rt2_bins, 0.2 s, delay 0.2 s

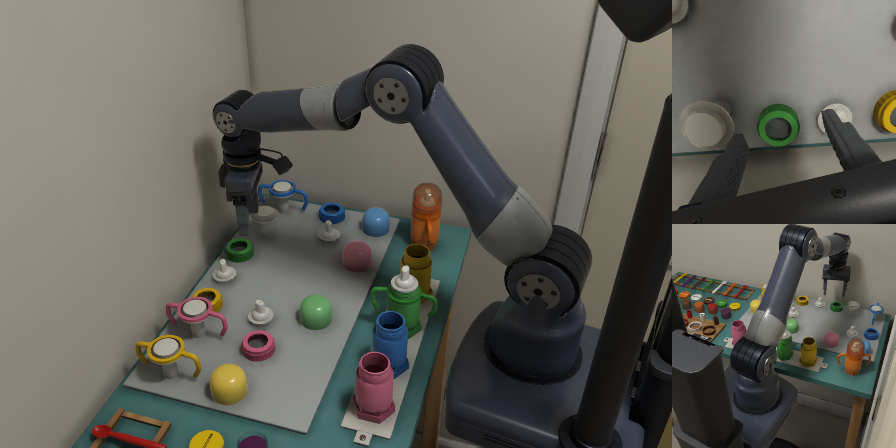R 631 -23 111, 0 1 -100, -35 94 1, 69. Base. Camera -20 899 883, 37 -73 -58, -90 -44 -1

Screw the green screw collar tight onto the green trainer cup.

0 131 127 111 128 129 131 96 128 128 128
